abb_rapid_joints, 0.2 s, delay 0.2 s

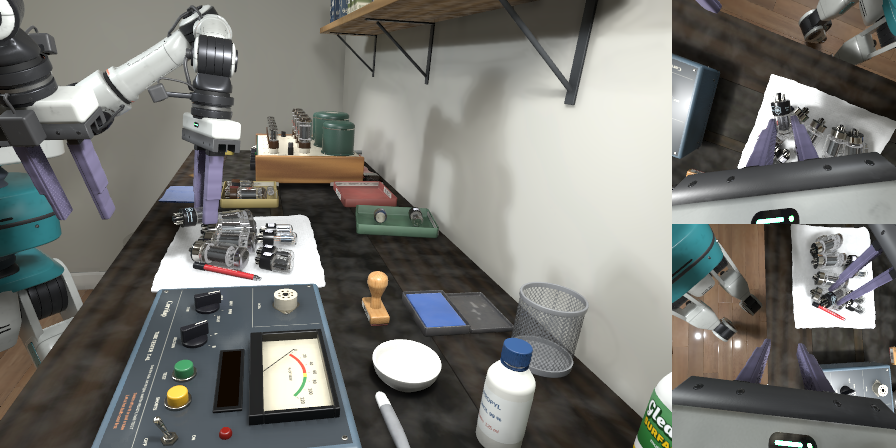R joints 118 16 -103 79 -45 79 -67, 444 30 166, -15 32 -94, 82 57 7, 49. L joints -43 140 46 98 -50 75 -67, 457 223 114, -3 -11 -99, -96 28 0, 28. Torso joints 288. Camera 1057 -249 369, -53 78 -34, 81 58 5
T_ROB_R: MoveAbsJ [118.4,15.5,-102.7,78.8,-45.4,79.3,-66.6], vmax, fine, tool0;
T_ROB_R: g_MoveTo 49.4;
T_ROB_L: MoveAbsJ [-43.0,140.2,45.8,97.6,-50.4,75.2,-67.3], vmax, fine, tool0;
T_ROB_L: g_MoveTo 27.6;
Set_torso [288.0];

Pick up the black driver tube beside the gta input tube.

T_ROB_R: MoveAbsJ [115.2,21.7,-106.7,81.5,-44.4,69.8,-53.8], vmax, fine, tool0;
T_ROB_L: MoveAbsJ [-46.9,142.0,47.5,107.7,-56.7,64.3,-33.7], vmax, fine, tool0;
T_ROB_L: g_MoveTo 19.7;
